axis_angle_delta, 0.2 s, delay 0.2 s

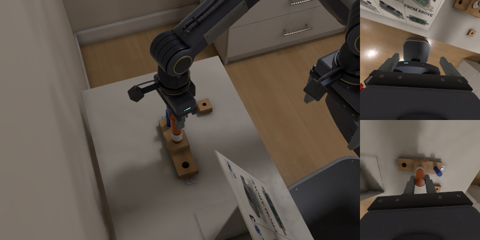R 563 -298 133, 0 0 -100, 0 -100 0, 26. L 375 -38 317, 0 0 -100, 0 -100 0, 110. Camera 815 228 951, -26 -52 -82, -87 49 -3

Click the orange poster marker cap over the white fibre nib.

right position: 0.0 0.0 -0.1; rotation: 0.14 0.98 0.11 0.4; gripper: 1.0
left position: 0.1 -0.1 0.0
